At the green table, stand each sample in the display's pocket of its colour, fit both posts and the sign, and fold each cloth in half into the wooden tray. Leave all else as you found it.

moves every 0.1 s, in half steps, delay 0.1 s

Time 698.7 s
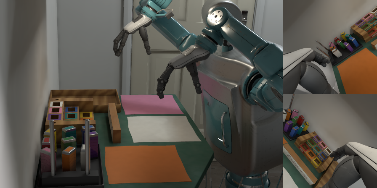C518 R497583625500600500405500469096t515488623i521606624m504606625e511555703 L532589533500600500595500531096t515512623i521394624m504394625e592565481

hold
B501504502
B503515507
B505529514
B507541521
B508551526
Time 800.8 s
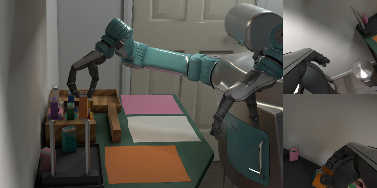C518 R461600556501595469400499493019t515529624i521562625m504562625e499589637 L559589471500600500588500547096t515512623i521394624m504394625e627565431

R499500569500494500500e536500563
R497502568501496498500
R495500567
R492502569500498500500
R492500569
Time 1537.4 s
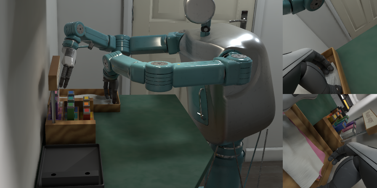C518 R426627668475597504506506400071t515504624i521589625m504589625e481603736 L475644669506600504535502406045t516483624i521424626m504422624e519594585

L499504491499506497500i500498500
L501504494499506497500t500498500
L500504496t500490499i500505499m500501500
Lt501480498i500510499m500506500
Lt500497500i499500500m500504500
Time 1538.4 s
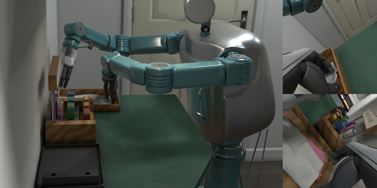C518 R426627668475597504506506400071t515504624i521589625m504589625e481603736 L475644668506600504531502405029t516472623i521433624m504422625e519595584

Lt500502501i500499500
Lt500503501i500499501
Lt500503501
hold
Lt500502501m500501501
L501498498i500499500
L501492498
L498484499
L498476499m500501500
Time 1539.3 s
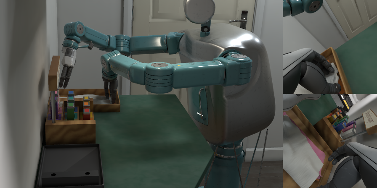C518 R426627668475597504506506400071t515504624i521589625m504589625e481603736 L475643667507600504531501405033t515476624i521431625m504424625e519594584

L494468498503498503500t500506500i500494500
L487464494506494507500t500509500i500491500m500497500
L475464492511492509500
L465468489517492512500
L458476486519492512500e508510482
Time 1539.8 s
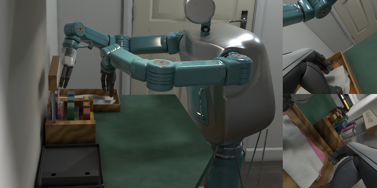C518 R426627668475597504506506400071t515504624i521589625m504589625e481603736 L471634666501600510534509407046t515484625i521423625m504422625e520592582

L454480485520492513500e507514483
L456488485519494512500e504520491
L462496488515496511500
L473498493509496508500
L485500496505498504500
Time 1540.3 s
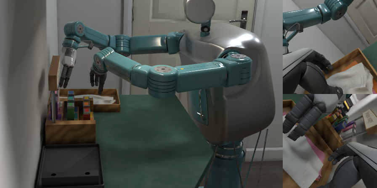C518 R426627668475597504506506400071t515504624i521589625m504589625e481603736 L460631663490596525537527411048t515485625i521422625m504422625e522596579

L493500497
hold
hold
L506502501502500501500
L513506499506500502500
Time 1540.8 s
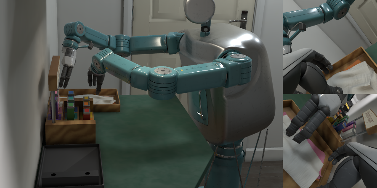C518 R426627668475597504506506400071t515504624i521589625m504589625e481603736 L459631663489596526538529412048t515485625i521422625m504422625e522597579

L521512496509500504500
L528516495511500505500
L533520495514502504500
L531522494514504504500
L524522495509504504500
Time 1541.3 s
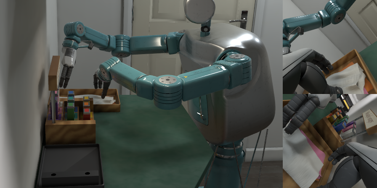C518 R426627668475597504506506400071t515504624i521589625m504589625e481603736 L465634662485592535536538415048t515485625i521422625m504422625e526603572

L517522496506502502500
L510522498
L505518498
L504514500
L502510501
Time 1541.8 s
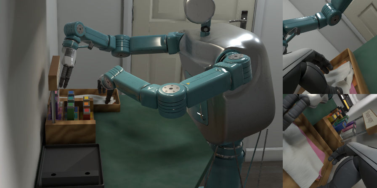C518 R426627668475597504506506400071t515504624i521589625m504589625e481603736 L468640662484591539534542416048t515485625i521422625m504422625e530609569

L500508500
hold
L500502500
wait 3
L499502502e498492499
L498502504
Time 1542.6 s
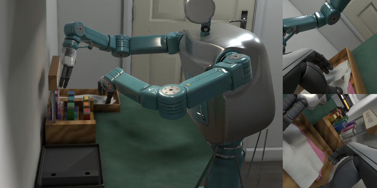C518 R426627668475597504506506400071t515504624i521589625m504589625e481603736 L469641662484591539534542416048t515485624i521422625m504422625e530610569

L499500508
L499500508
L498502510
L498502510
L500500511t499501500
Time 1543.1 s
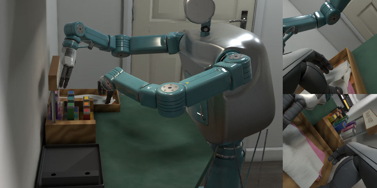C518 R426627668475597504506506400071t515504624i521589625m504589625e481603736 L468641663485591539534542416048t515485624i521422625m504422625e529609570

L499500508
L499502506
L498502504
hold
Lt501500500
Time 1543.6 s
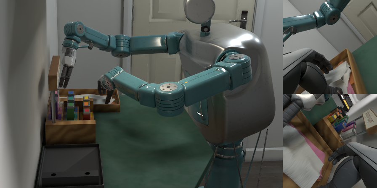C518 R426627668475597504506506400071t515504624i521589625m504589625e481603736 L468641665485591539534542416048t514485624i521422625m504422625e528608571

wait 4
L500502500
L502502496
L501502494
L499502491
L501502487
L502502486t500502500
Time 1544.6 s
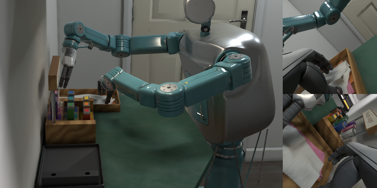C518 R426627668475597504506506400071t515504624i521589625m504589625e481603736 L468641664485591539534542416047t515484624i521422625m504422625e529609571

L500502485
L499502487
L500500489t500502500
L500500489
Lt500503500
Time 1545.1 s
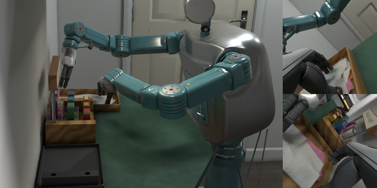C518 R426627668475597504506506400071t515504624i521589625m504589625e481603736 L468641661485591539534542416047t515484624i521422625m504422625e530610568

L500500496
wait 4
L500500500t500501500
hold
L499498502
L499498506
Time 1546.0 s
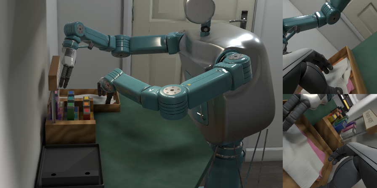C518 R426627668475597504506506400071t515504624i521589625m504589625e481603736 L468641660485591539534542416048t515485624i521422625m504422625e531610568

L499498508
L498500510t500499500
L498500510
L499498508
L499498508
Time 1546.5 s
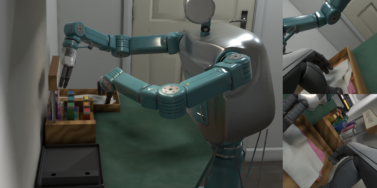C518 R426627668475597504506506400071t515504624i521589625m504589625e481603736 L468641662485591539534542416048t515485624i521422625m504422625e530609569

L499500506
L500500504
hold
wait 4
L499502502
L498502504
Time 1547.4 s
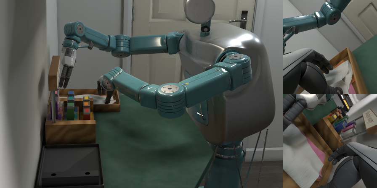C518 R426627668475597504506506400071t515504624i521589625m504589625e481603736 L468641663484591539534542416048t515485624i521422625m504422625e529609570

L499500506
L499500508
L499500508
L499500508
L499500508
